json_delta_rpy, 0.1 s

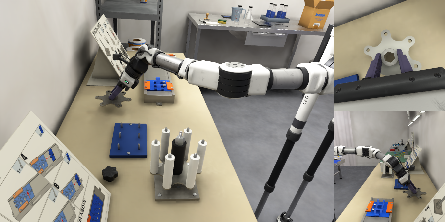R 870 -454 71, 56 -22 -80, -37 -93 0, 36. Camera 1017 438 546, -34 -78 -52, -93 36 7

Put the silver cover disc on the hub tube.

{"arm": {"position": {"x": -4.2, "y": 21.0, "z": 10.9}, "rotation": {"roll": 0.1, "pitch": 0.1, "yaw": 0.2}, "grip": 0.00}}
